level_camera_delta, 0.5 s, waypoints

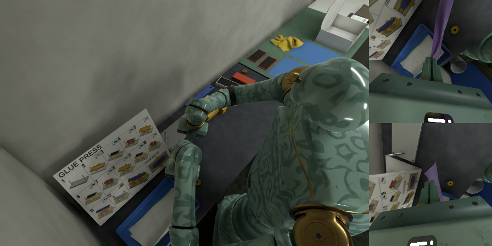R 17 803 513, -14 99 3, 97 14 -18, 2. L -20 803 333, -12 99 2, 98 12 -19, 3. Base. Camera 992, 0 80 60, 100 0 0

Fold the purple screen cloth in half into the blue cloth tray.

R447496456500524504499 L410496466502524504501 B500500500
